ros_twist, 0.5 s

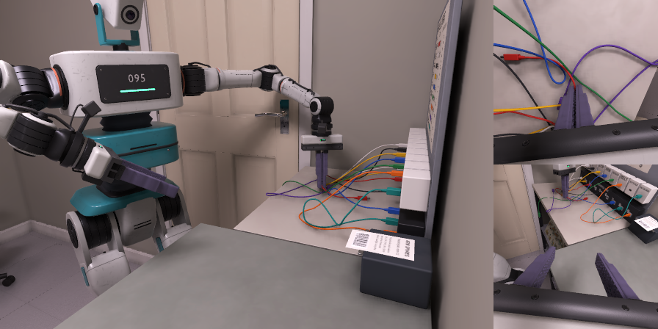R 400 -81 966, 18 82 -54, 98 -21 0, 80. L 428 474 826, 7 -7 -99, -72 -70 -1, 3. Base. Camera 1013 -391 1193, -71 64 -27, 68 73 -4

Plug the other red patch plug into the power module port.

right_twist: {linear: {x: 0.000, y: 0.000, z: 0.000}, angular: {x: 0.00, y: 0.00, z: 0.00}}
right_gripper: {position: 0.080}
left_twist: {linear: {x: -0.026, y: -0.020, z: 0.010}, angular: {x: -0.03, y: -0.03, z: 0.37}}
left_gripper: {position: 0.000}
cmd_vel: {linear: {x: 0.000, y: 0.000}, angular: {z: 0.000}}
